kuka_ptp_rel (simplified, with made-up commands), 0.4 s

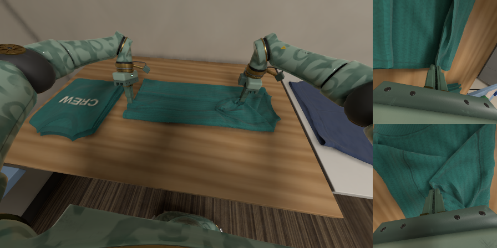R joints 100 20 -93 55 -122 102 94, 655 -176 45, 0 0 -100, -100 0 0, 2. L joints 104 32 -109 51 -113 125 -116, 569 323 44, -43 -1 -90, -90 -1 43, 2. Torso joints 224. Base. Head 9 54. Camera 190 11 447, 58 9 -81, 15 -99 0

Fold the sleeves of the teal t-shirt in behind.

R: PTP_REL {A1 -0.20, A2 -0.19, A3 0.01, A4 -0.46, A5 0.01, A6 -0.21, A7 -0.16}
R: GRIP(0.0)
L: PTP_REL {A1 -1.40, A2 -4.25, A3 -1.16, A4 -8.49, A5 0.33, A6 0.57, A7 -4.64}
L: GRIP(2.3)
